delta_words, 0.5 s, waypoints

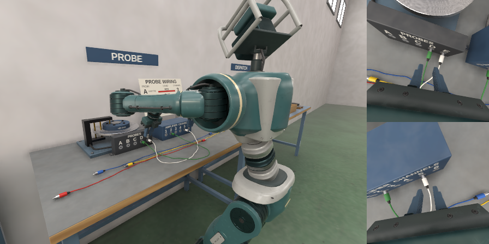R 53 347 1224, -23 92 33, 83 0 56, 26. L -202 329 953, -31 91 28, 66 -1 75, 26. Base. Camera 436, 0 26 97, 100 -1 0

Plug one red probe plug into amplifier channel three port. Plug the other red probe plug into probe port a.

R right 40 up 24 near 48 cw 30 L left 97 up 6 near 162 ccw 34 B500500500
